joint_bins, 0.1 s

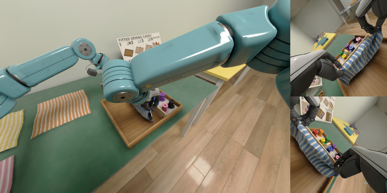R joints 136 0 -106 105 -91 101 -41, 491 -18 901, 4 -5 -100, 74 -66 6, 0, tips 15 44 122, 22 55 125, 4 53 123. L joints 106 36 -77 83 98 -63 -17, 639 108 908, 5 -5 -100, -47 88 -7, 0, tips 17 -42 124, 22 -55 124, 3 -47 117. Torso joints 143. Base. Head 0 42. Camera 229 0 1199, 74 0 -67, 0 -100 0

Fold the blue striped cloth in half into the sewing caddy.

128 125 128 128 129 129 130 0 128 128 128 128 128 128 128 128 128 127 131 128 132 127 129 129 0 128 128 128 128 128 128 128 128 128 128 128 128 128 128 128
